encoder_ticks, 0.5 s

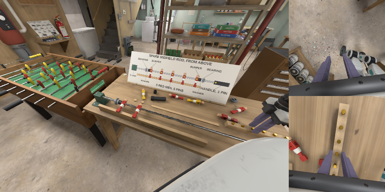R joints 94 124 -102 93 -93 82 107, 142 -678 885, 0 0 -100, -68 73 0, 30. L joints 105 104 -98 130 -83 102 55, 239 418 965, -12 -5 -99, 47 -88 -1, 42. Torso joints 377. Base. Head -25 42. Camera 146 -35 1353, 67 -31 -67, -42 -91 0
3118,3456,892,3105,992,2977,3260,30,3238,3236,933,3532,1107,3207,2675,42,377,0,0,2048,1764,2525

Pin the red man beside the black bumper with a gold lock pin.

3118,3455,893,3105,993,2977,3260,0,3238,3236,933,3532,1107,3207,2675,42,377,0,0,2048,1765,2525
